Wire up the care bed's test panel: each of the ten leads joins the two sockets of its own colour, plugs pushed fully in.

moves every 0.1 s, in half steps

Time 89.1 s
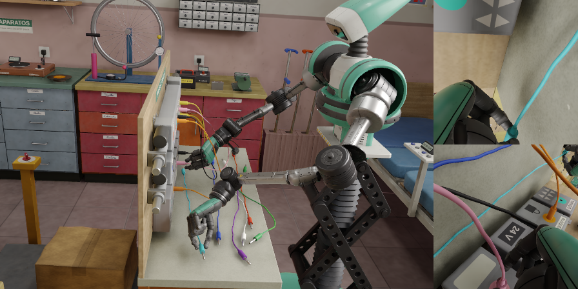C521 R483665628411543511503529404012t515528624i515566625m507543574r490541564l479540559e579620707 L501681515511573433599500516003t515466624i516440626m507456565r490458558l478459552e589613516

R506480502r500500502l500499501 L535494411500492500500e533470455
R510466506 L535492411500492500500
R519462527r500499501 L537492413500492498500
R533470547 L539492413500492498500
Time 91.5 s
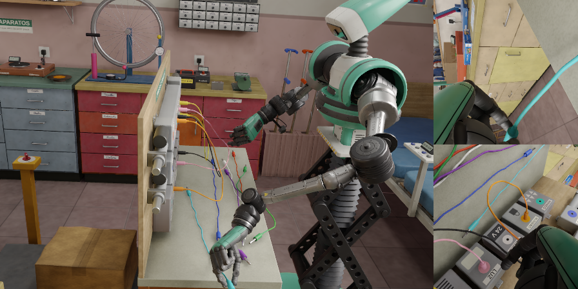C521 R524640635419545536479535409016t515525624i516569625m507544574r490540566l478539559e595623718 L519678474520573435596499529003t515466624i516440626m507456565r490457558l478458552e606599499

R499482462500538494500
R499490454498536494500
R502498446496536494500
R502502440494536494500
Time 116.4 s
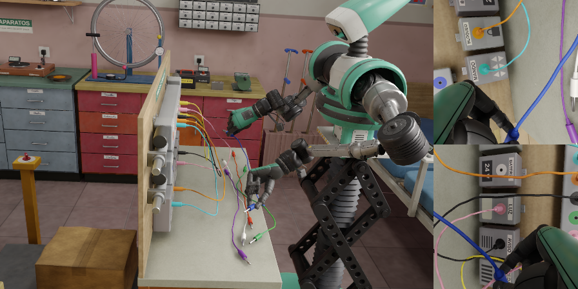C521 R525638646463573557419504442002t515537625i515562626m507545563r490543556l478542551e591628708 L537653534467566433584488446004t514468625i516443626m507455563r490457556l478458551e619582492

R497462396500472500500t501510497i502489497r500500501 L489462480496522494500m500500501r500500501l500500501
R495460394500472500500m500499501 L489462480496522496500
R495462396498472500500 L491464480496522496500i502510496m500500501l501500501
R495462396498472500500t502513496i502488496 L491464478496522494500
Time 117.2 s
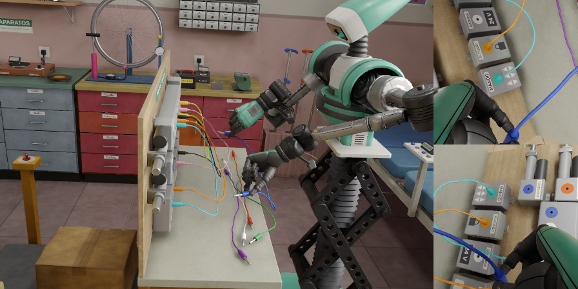C521 R522623601445574539448506415002t515537625i515561626m507545563r490542556l478542551e573625677 L533638526451565442561478424004t514468625i516443626m507455564r490457557l478458552e629560491

R495462396498472500500 L491464478496520494500e520460509
R491464398498470500500 L485464482494524494500
R483464399498468500500e461450449 L476466483494526494500
R467470407498468500500e447428474 L462474489490528492500
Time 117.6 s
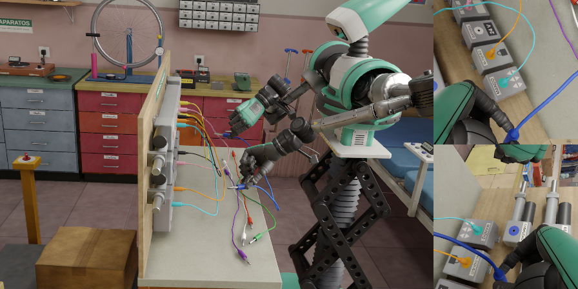C521 R519615579438574526468506405001t515537625i516561626m507545563r490543556l478542551e567618663 L529631522445565448546472416004t514468625i516443626m507455564r490457557l478458552e631552493

R452478421496468500500e442416492 L448482498486532490500t502488497i501511497
R442488442494470500500e452424507 L440492508486532490500i501510497
R439494462494474500500e466440513 L440500514486528490500t502487496i502512496m500500499e458582485
R441498476494478500500e474452513 L444504516486526492500t502485496i503515495r500500499l500500499
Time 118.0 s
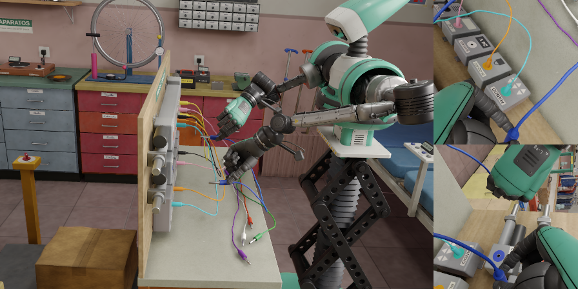C521 R508612567434574511487504401001t515537625i516561626m507545563r490543556l478542551e557602662 L516630524440565454526461412003t515467625i516443626m507455564r490457557l478458552e622558492

R444500482494482500500e480458511 L450506513488524492500t502484495i503517494e472692499
R446502484496484500500e486468506 L452508511488522492500t502483494i503518493e461680521
R448500486496484500500e490470500 L450506515488520492500t502482494i502519492
R454502491496486500500e490470502 L453506517488518494500
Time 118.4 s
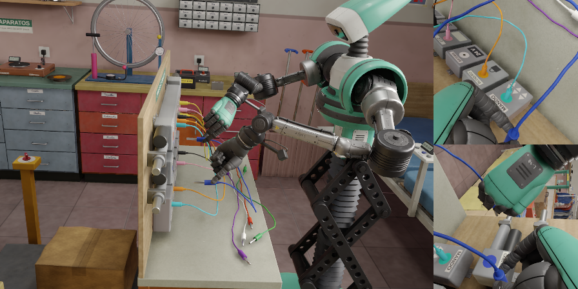C521 R497613562433575502499502400001t515537625i516561626m507545563r490543556l478542551e553595663 L506632527437565458509453412003t515467625i516443626m507455563r490457556l478458551e614592494

R462500495496488500500e488466502 L464504515490516496500t502486496i502513495m500500499
R478502497e492478500 L480502509t502488497i502512496
Rt502516494i502484494r500500499l500500499 Lt502491497i502510497
Rt502511497i501488497 L502498500500500500500m500500501l500500501
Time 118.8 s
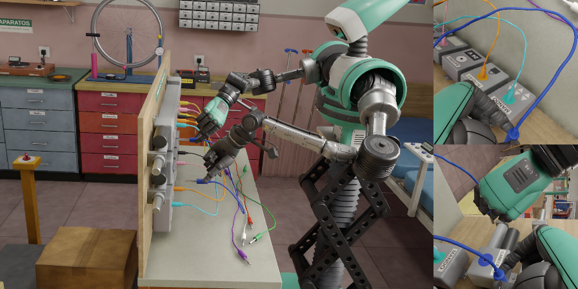C521 R493613562434575498503500400001t515537625i516561626m507545563r490543556l478542551e552590663 L502632528435565460504450414004t515468625i516443626m507455563r490457556l478458551e608597498

Rt502509497i501490497 Lr500500501
Rm499499501r500500501l500500501 Lt500490498
Rt501510497
hold
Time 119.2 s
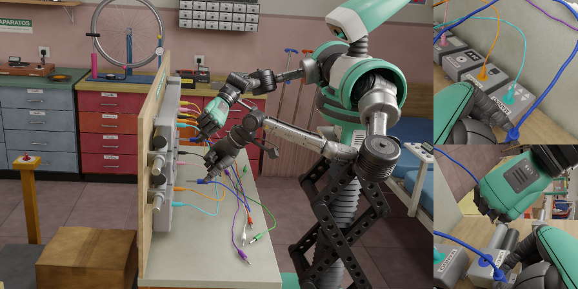C521 R493613562433575498503500400002t516536625i516561626m506545564r490543557l478542551e552590663 L502632528435565460503450413004t515468625i516443626m507455564r490457557l478458552e608597498

hold
hold
hold
hold
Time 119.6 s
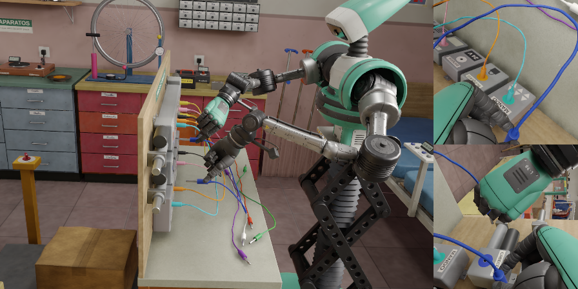C521 R493613562433575498503500400002t516536625i516561626m506544564r490543557l478542552e552590663 L502632528435565460504450413003t515467625i516443626m507455564r490457557l478458552e608597498

R496500506500498498500
R492502508
R488500508500498498500
R488500506
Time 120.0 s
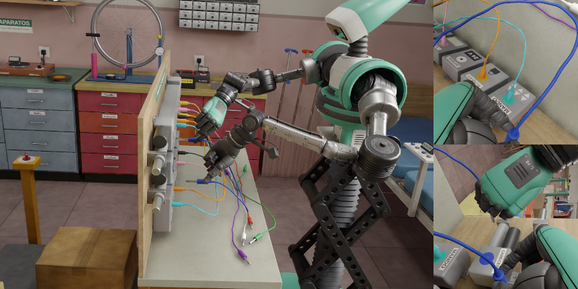C521 R491613563435576497504500400002t516536625i516561626m506544564r490543557l478542552e552590664 L502632528435565460504450413003t515467625i516443626m507455564r490457557l478458552e608597498

R486500504
R488500502
R488498500
R486498500e496484496
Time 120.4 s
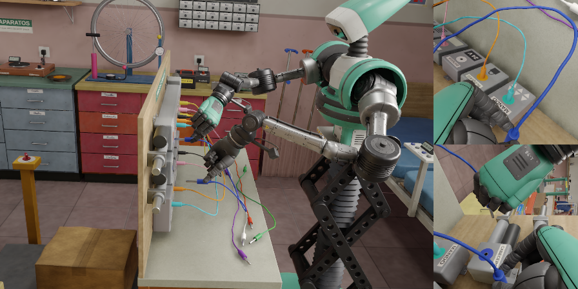C521 R489613563435576497504500400002t516536625i516561626m506544564r490543557l478542552e552589663 L502632528435565460504450413003t515467625i516443626m507455564r490457557l478458552e608597498

R486500500e494480496
R488500500e496482498
R494500500 L500500500
hold
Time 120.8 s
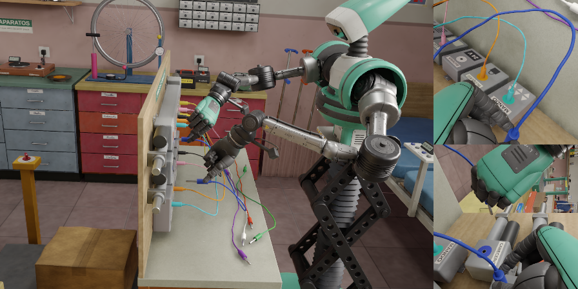C521 R486613563435576497504500400002t516536625i516561626m506544564r490543557l478542552e551586663 L502632528435565460504450413003t515467625i516443626m507455564r490457557l478458552e608597498

hold
Lt502490497m500500501
hold
hold
hold
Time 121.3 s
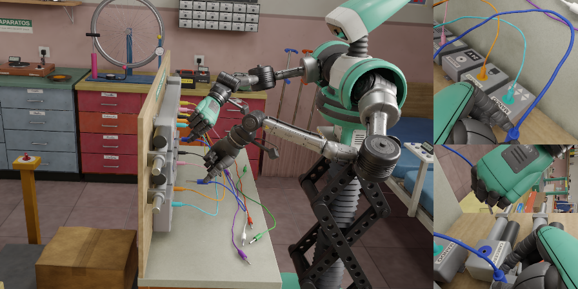C521 R487613563435576497504500400002t516536625i516561626m506544564r490543557l478542552e551586663 L502633528435565460504450413003t515467625i516443626m507455564r490457557l478458552e608597498

hold
R490500500t501515495i502486495m500500501r500499501l501499501
R480500499t502521492i503480492e496484488
R474498499m500501500r500500499l501500500e496478488
R472500501t502523491i503478492e496478488
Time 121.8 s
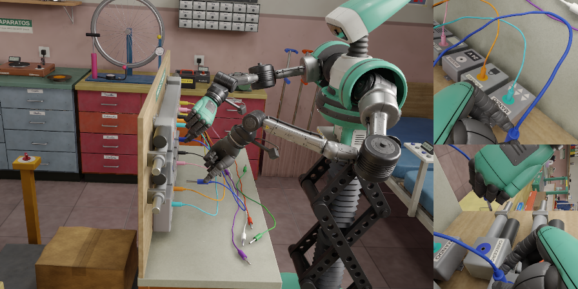C521 R484613563435576497504500400001t516537625i516560626m506545564r490542557l478541552e551584661 L502632528435565460504450413003t515467625i516443626m507455565r490457557l478458552e608597498

R472502503500500500500m500500499l500501499e498484488
R472502505t501527489i505475490e498486488
R472502503t502530487i506471487e500488488
R476502503t502534484i506468484e500490490
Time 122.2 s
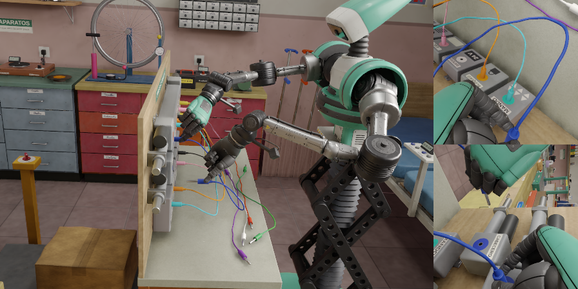C521 R480613562435576497505500400001t517537625i516559626m506545563r490543556l478542551e551581659 L502632528435565460504450413003t515467625i516443626m507455565r490457557l478458552e608597498

R478502505t502538481i507466482e500494494
R478504505t502541478i508463479
Ri507463478
Rt502540478
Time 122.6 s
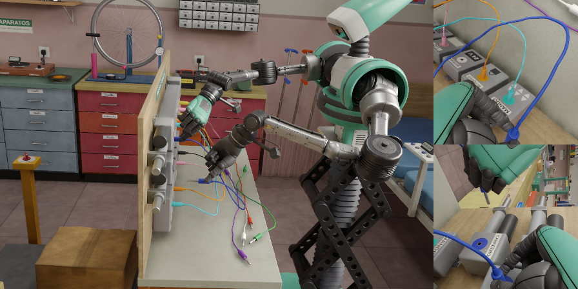C521 R480613562435576497505500400000t518537625i516559626m506545563r490543556l478542551e551580659 L503632528435565460504450414003t515467625i516443626m507455565r490457557l478458552e608597498

R480506505t501532485i505471486
R488508506t499511497i501490497
R494508506t498500500i500501500e496492506
R498508506t498499500i500501500
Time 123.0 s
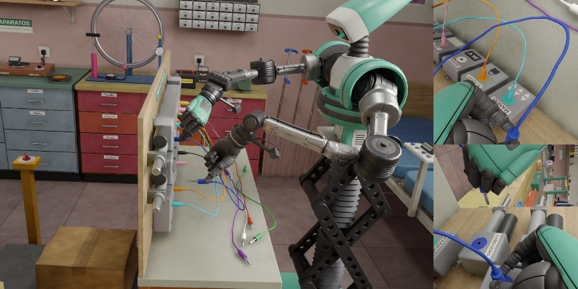C521 R480613563435576497505500400003t519536625i516561626m506545563r490543556l478542551e551579660 L502632528435565460504450413003t515467625i516443626m507455565r490457557l478458552e608597498

R502504506t499498500i500502500
R520490505t500497500i500501500 L498500504
R540476509t500493499i500503499m500500502r500499501l500499501 L498498510
R553472526500502500500t499490499i500508499m500499505r500499504l500500503 L493498522
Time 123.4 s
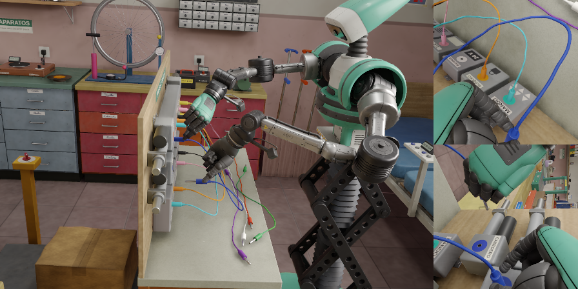C521 R485610564435576497504500400009t518531625i516565626m506544564r490542557l478542552e550578663 L501632529435565460503450413003t515467625i516443626m507455565r490457557l478458552e607598498

R559482546500504500500t498492499i500507499m500499504l500499504 L489498534
R560496570500508498500t498496500i500502500m500499507r500499507l501497504 L481500545
R560504584500508498500t498499500i499499500m500500506l501498504 L476500553
R559508590502510498500m500500505r500499505e509502596 L474502557
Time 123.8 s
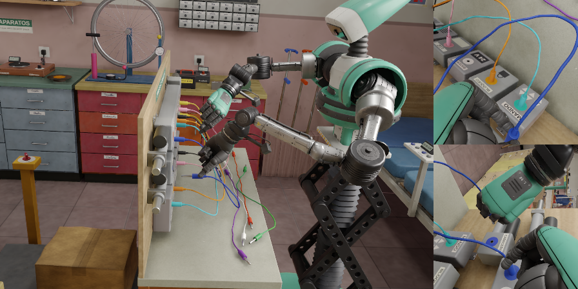C521 R497609579434575500499500400017t516525625i515569625m506543572r490541564l479539557e549579680 L497633539435565460504450413003t515467625i516443626m507455565r490457557l478458552e601602502

R558508586502508498500r500500502 L476500555500502500500
R546506567500508498500i500499500m500500502l500500502 L483500542
R533506545r500500501 L489500528
R517502523 L496500514
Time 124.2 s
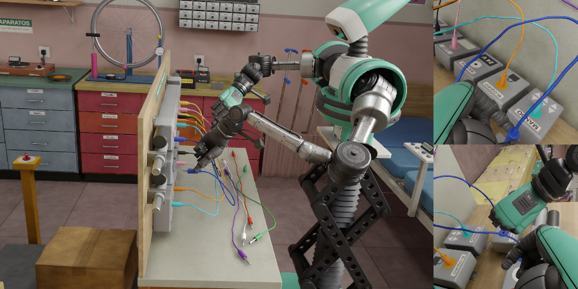C521 R506611591435576503495500400016t515525624i515569625m506543574r490540566l478539559e552579695 L494633547435565460503450414003t515467625i516443626m507455565r490457557l478458552e595606507

hold
hold
hold
hold
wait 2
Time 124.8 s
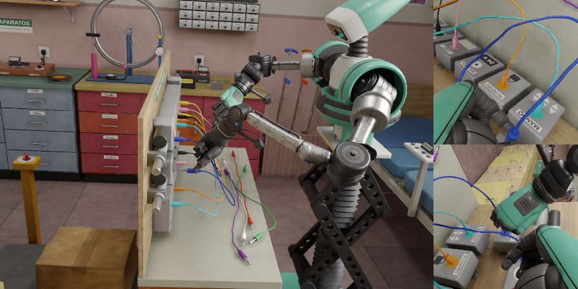C521 R506611592435576504495500400016t515525624i515569625m506543574r490540566l478539559e552579696 L494633547435565460503450413003t515467625i516443626m507455565r490457557l478458552e594606508

L502500500
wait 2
Lt500491497
hold
L498498498
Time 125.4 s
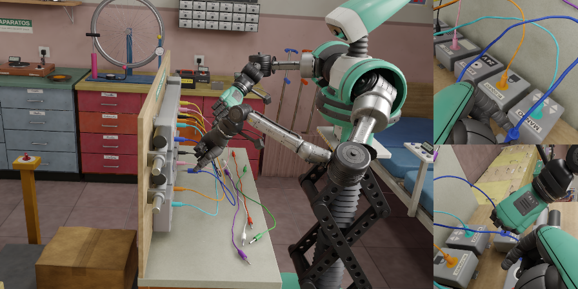C521 R506611591435576504495500400016t515525624i515569625m506543574r490540566l478539559e552579696 L494633547435565460503450413004t515468625i516443626m507455565r490457557l478458552e594606507

L494498496500498502500
L490498496500498504500
L486500498
L484500498
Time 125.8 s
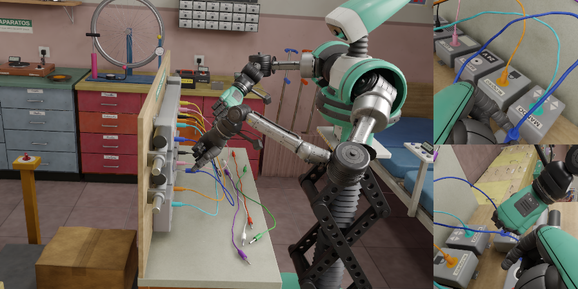C521 R506611591435576504495500400016t515525624i515569625m506543574r490540566l478539559e552579696 L492633546434564460504450413004t514468624i516443626m507455565r490457557l478458552e594607508

R500500500 L484500500
L486498500
L486498500
hold
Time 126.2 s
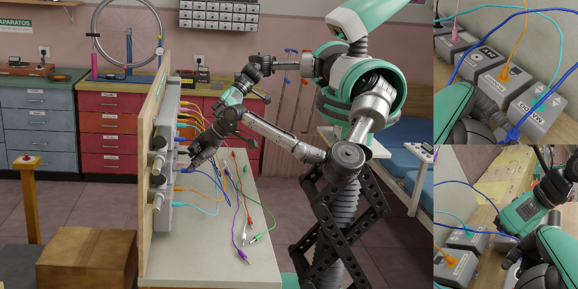C521 R506611591435576504495500400016t515525624i515569625m506543574r490540566l478539559e552580696 L489633546434564460504450413004t514468624i516443626m507455565r490457557l478458552e591607510

L498500500
hold
hold
L490500500t502489497i502512496
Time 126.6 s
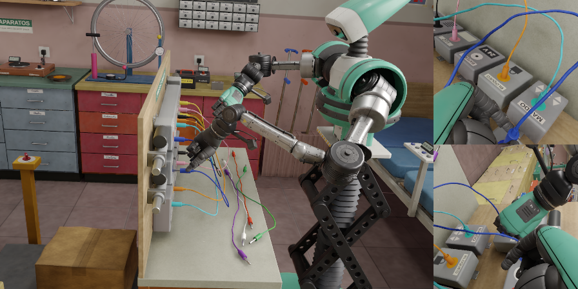C521 R506611591435576504495500400016t515525624i515569625m506543574r490540566l478539559e552580696 L489633546434564460504450413004t514468624i516443626m507455565r490457557l478458552e591607510

L480500499t502483495i503518493
L474500501t502480493i503521491m500500499l501500500
L472500499t502478492i503523490r500500499
L474500497t502474490i502526488
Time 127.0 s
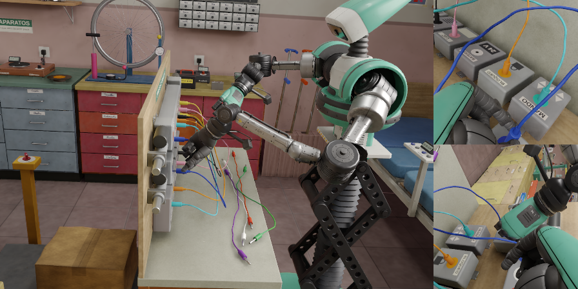C521 R506611591435576504495500400016t515525624i515569625m506543574r490540566l478539559e552580696 L485633546434564460504450413002t515466624i520443626m507455564r490457557l478458552e588607512

L472500497t503471488i501530485m500500499l500500499
L470502497t505468486i505533482
L468502497t505465483i506536479
Lt506462481i507539476
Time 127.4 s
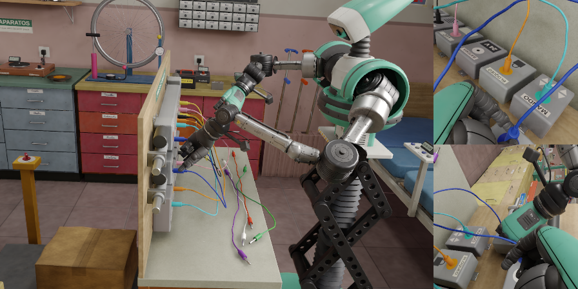C521 R507610591435576504495500400016t515525624i515569625m506543574r490540566l478539559e552580696 L483633545432563462503451413001t514465624i517443626m507455563r490457556l478458551e587607513

hold
Li508540476
hold
hold
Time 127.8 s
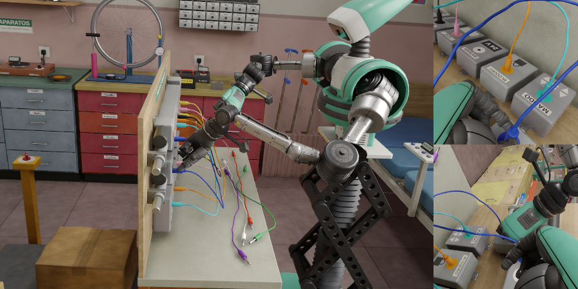C521 R507610591435576504495500400016t515525624i515569625m506543574r490540566l478539559e552580696 L482633545431563463503452413001t514464624i516442626m507455563r490457556l478458551e587607513

hold
L476502501
hold
hold
